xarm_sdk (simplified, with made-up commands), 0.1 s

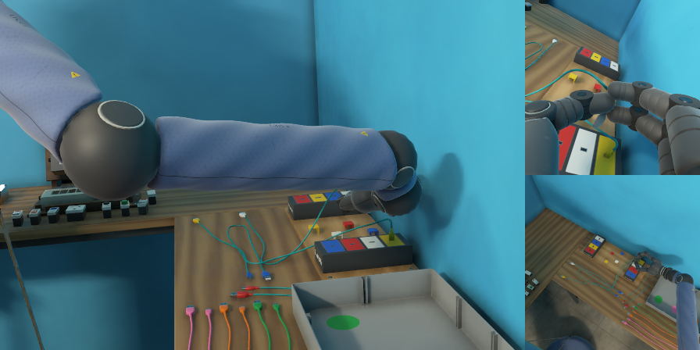R 863 -215 157, 20 95 -24, 92 -9 39, 0, tips 0 -9 159, 15 4 160, -15 4 160. Base. Camera 340 -1481 537, 23 94 -24, 97 -25 -6
arm.set_servo_cartesian([863.5, -215.2, 157.1, 121.5, -62.6, 139.8])
arm.set_gripper_position(0)
arm.move_thumb(0.0, -8.8, 159.0)
arm.move_index(15.2, 3.6, 160.4)
arm.move_middle(-15.2, 4.3, 160.2)
base.move(0.0, 0.0, 0.0)

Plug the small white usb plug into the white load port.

arm.set_servo_cartesian([862.1, -220.5, 145.1, 115.0, -62.5, 145.6])
arm.move_thumb(0.0, -0.9, 153.7)
arm.move_index(15.2, -2.3, 156.4)
arm.move_middle(-15.2, -3.0, 156.0)
base.move(0.1, 0.0, 0.0)
